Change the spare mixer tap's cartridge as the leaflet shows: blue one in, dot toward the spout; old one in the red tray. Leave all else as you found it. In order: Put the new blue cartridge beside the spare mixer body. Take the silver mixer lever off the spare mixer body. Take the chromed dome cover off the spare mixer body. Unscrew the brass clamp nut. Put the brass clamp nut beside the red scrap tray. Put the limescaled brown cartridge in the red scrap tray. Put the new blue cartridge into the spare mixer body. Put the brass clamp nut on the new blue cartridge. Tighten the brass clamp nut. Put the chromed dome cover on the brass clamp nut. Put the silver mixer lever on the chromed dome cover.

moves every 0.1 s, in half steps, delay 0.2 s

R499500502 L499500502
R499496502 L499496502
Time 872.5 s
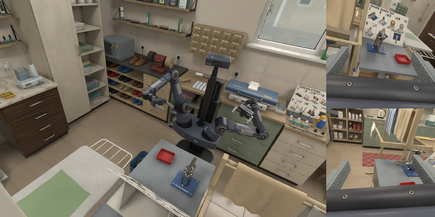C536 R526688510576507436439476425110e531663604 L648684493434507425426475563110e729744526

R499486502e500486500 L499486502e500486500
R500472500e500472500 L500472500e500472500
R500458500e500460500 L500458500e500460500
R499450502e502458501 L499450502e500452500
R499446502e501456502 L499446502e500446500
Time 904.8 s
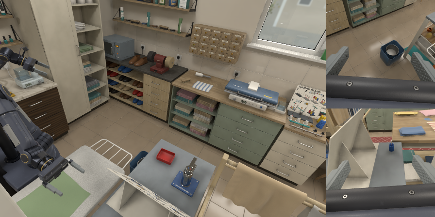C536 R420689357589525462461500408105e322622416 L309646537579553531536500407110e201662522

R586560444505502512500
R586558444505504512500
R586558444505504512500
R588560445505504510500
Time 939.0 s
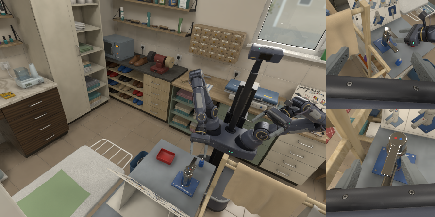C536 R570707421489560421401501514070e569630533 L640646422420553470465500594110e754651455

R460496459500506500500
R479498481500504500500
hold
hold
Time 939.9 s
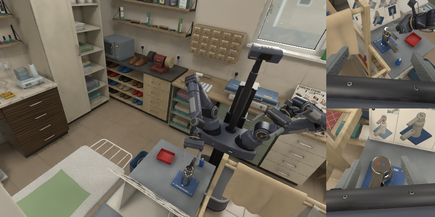C536 R557705407485561423402500520070e561636523 L640646422420553470465500594110e754651455

R498542485
R498544485
R498540487
R497532489
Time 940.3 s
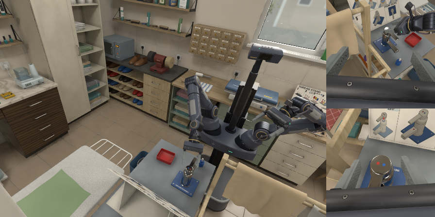C536 R556711405485561423402500519070e561637519 L640646422420553470465500594110e754651455

R498518493
hold
hold
hold
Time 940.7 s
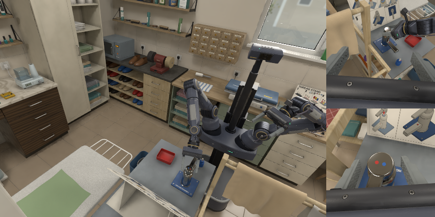C536 R556718402485561423402500519070e559640514 L640646422420553470465500594110e754651455

hold
R501500502500500500460
R501500502500500500460
R501500502500500500460
R499498502500500500460
R499498502500500500460
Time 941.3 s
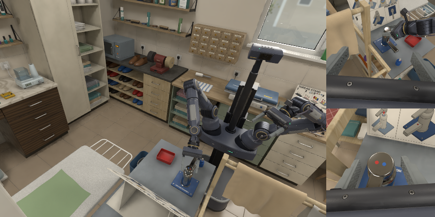C536 R556718402485561423402500519070e559640514 L640646422420553470465500594110e754651455

R501498502500500500490
R501496502500500500490
R501490502500500500490
R501480502
R501472502
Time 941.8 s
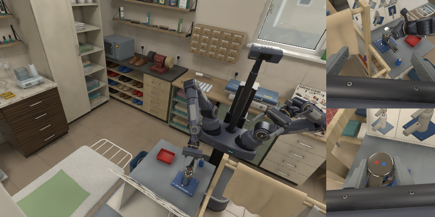C536 R556718402484562423402500520043e559640514 L640646422420553470465500594110e754651455

R501474502
R499474502
R499474502
R499482502
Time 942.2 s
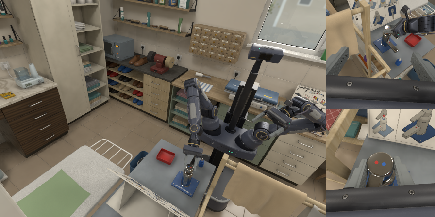C536 R556714402485562423402500520043e561639515 L640646422420553470465500594110e754651455

hold
hold
hold
R503498524
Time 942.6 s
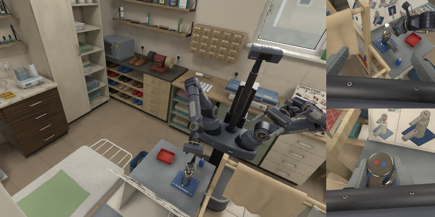C536 R556710402485562423402500520043e561638517 L640646422420553470465500594110e754651455

R505498547
R509498576
R511500595
R511504608
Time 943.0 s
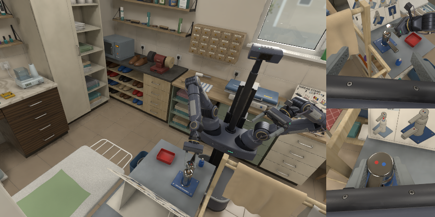C536 R556710404484562423402500520043e562636520 L640646422420553470465500594110e754651455

R512512606
R510530591
R506544569
R504556556
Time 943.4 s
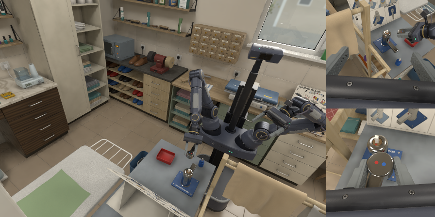C536 R559711426484561423402500520043e570630536 L640646422420553471465500594110e754651455

R505574539
R503594524
R502604509498502499500
R501598502
